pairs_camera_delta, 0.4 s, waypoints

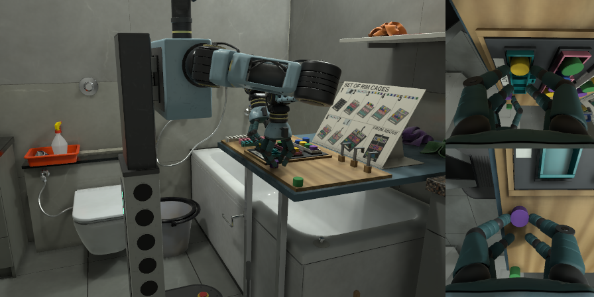R 179 43 1169, 0 97 25, 94 -9 33, 25, tips 19 -20 131, 19 21 131, -19 17 130, -19 -17 130. L 158 -25 1339, 14 98 -15, 94 -9 33, 31, tips 19 24 131, 19 -23 131, -19 -18 130, -19 19 130. Base. Camera 380, 0 -97 -26

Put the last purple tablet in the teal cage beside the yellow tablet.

R: position x=-2 y=-53 z=+30 grip=-16 thumb thumb_x=+0 thumb_y=+9 thumb_z=-2 index index_x=+0 index_y=-13 index_z=-4 middle middle_x=+0 middle_y=-8 middle_z=-3 ring ring_x=+0 ring_y=+9 ring_z=-3 | L: position x=+8 y=-20 z=+1 rotation rx=+1.0 ry=+1.9 rz=+0.5 grip=+9 thumb thumb_x=+0 thumb_y=+4 thumb_z=+0 index index_x=+0 index_y=-6 index_z=+0 middle middle_x=+0 middle_y=-9 middle_z=+1 ring ring_x=+0 ring_y=+9 ring_z=+1 | base forward=+0 left=+0 turn_left=+0.0
